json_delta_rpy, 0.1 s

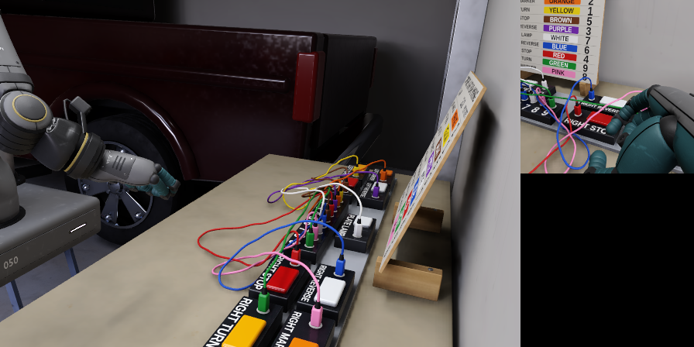R 406 34 185, 3 71 -70, 100 0 5, 12, tips 15 22 90, 14 56 92, 5 37 62. Base. Camera 773 -548 432, -32 90 -29, 94 35 6

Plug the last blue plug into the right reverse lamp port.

{"arm": {"position": {"x": -0.5, "y": 0.1, "z": -0.2}}}
